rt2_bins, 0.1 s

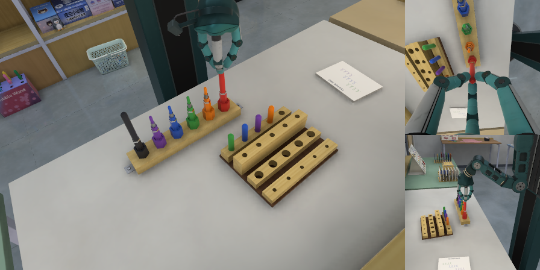R 326 -100 172, 0 1 -100, -74 67 0, 11, tips 0 -14 153, 12 7 154, -12 7 154. Camera 746 -411 546, -56 31 -77, 59 80 -11

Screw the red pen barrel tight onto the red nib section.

0 128 128 128 127 128 92 255 128 132 126 123 125 124 133 125 124
